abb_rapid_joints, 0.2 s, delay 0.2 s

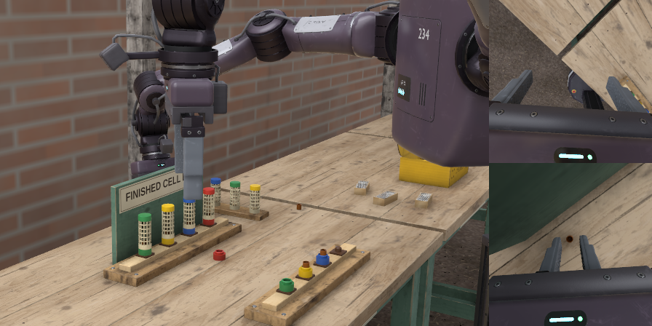R joints 89 48 -124 52 -65 37 -12, 521 -436 47, -10 28 -95, 95 32 0, 26. L joints 135 36 -134 86 -79 36 130, 539 279 322, 0 0 -100, 0 -100 0, 110. Torso joints 779. Base. Camera 625 1135 549, -17 -96 -24, -98 17 2
T_ROB_R: MoveAbsJ [88.7,48.5,-124.0,51.6,-64.5,37.1,-12.1], vmax, fine, tool0;
T_ROB_R: g_MoveTo 26.2;
T_ROB_L: MoveAbsJ [134.9,35.7,-134.1,86.1,-78.6,35.7,130.0], vmax, fine, tool0;
T_ROB_L: g_MoveTo 110.0;
Set_torso [778.8];
Set_base [0.0,0.0,0.0];

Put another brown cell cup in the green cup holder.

T_ROB_R: MoveAbsJ [88.4,48.2,-124.0,51.2,-64.1,37.1,-12.0], vmax, fine, tool0;
T_ROB_L: MoveAbsJ [134.9,35.6,-134.1,86.0,-78.6,35.8,130.0], vmax, fine, tool0;
Set_base [0.0,0.1,0.0];
